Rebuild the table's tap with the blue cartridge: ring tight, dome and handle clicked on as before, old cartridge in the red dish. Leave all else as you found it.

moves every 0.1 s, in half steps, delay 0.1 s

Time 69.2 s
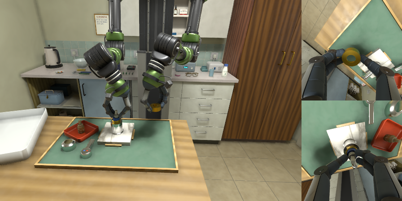C525 R463589401490599508402489513016t500483646i512515647m488516647e450540486 L502580400509599506422511438033t500526645i512476645m488475646e548540484

R500498502498498500500t500501500i500498499m500495500
R500498502500492500500t500502499i500496499m500499500
R500498502500484500500t500508497i500492497m500495498
R500498502500472500500t500515494i500488496m500491496
R503498504500462500500t500514494i500488495
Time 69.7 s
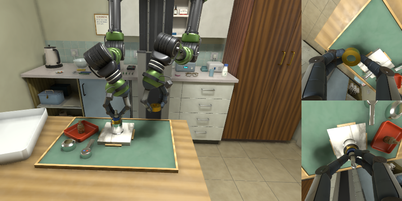C525 R463589401489599507401489508012t500485646i512514648m488513647e450540485 L502580400509599506422511438033t500526645i512476645m488475646e548540484

R503498504500460500500i500487495
R503498504502466500500
R501500504500472500500t500511496
R501502504500478500500
R501504504500484500500
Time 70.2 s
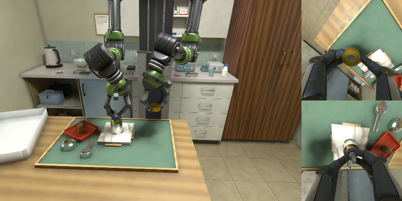C525 R463589402488599504402488482010t500487645i512515648m488513647e450539483 L502580400509599506422511438033t500526645i512476645m488475646e548540484

R501506504500488500500
R501508504500496500500
R500512502500502500500
hold
hold
